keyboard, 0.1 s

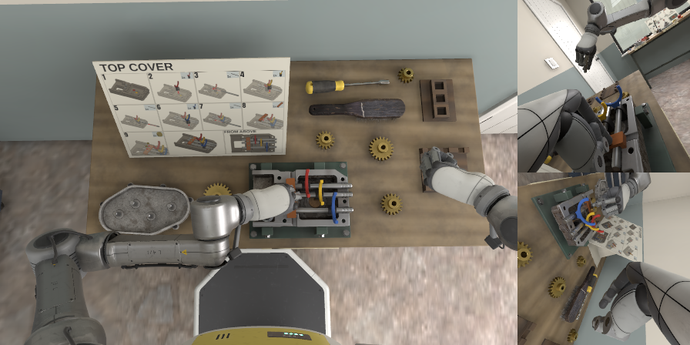R 385 856 189, 16 68 72, -98 3 20, 6, tips 16 35 134, 17 67 136, 7 47 80, -11 44 71. L 64 961 92, 33 94 8, -89 34 -31, 0, tips 22 -47 87, 19 -49 133, 6 -47 80, -11 -43 72. Base. Camera 1051, -1 98 18, 100 1 0

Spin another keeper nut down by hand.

L> w5
